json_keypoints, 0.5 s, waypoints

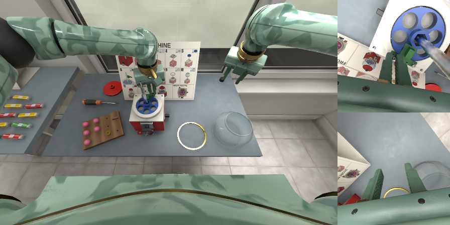R 514 -265 224, 19 -11 -98, -51 -86 0, 42. L 499 71 160, -1 0 -100, -25 97 0, 7. Base. Head 0 60. Camera 157 -1 557, 50 0 -86, -1 -100 0
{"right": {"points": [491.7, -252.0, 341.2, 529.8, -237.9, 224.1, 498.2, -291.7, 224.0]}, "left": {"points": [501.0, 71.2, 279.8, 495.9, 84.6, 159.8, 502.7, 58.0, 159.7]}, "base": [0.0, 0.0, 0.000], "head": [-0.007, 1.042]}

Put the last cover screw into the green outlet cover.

{"right": {"points": [491.6, -251.9, 341.3, 529.8, -237.9, 224.2, 498.1, -291.7, 224.1]}, "left": {"points": [501.1, 71.1, 271.1, 497.1, 80.7, 151.1, 502.0, 61.3, 151.0]}, "base": [0.2, -0.1, 0.000]}
